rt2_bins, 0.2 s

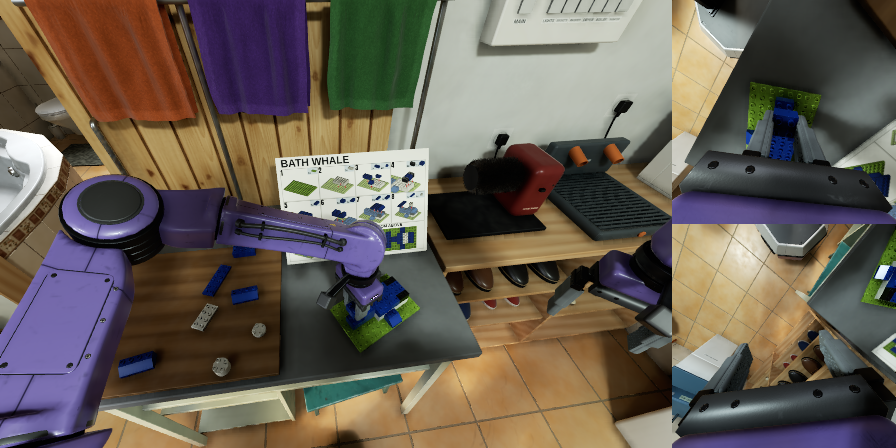R 351 -376 237, 0 0 -100, 50 86 0, 94. L 435 -16 80, -1 0 -100, 79 62 -1, 30. Base. Camera 132 6 634, 71 5 -70, 7 -100 0

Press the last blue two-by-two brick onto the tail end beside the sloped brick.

0 128 128 128 128 128 128 0 128 128 126 128 128 128 255 128 128 128
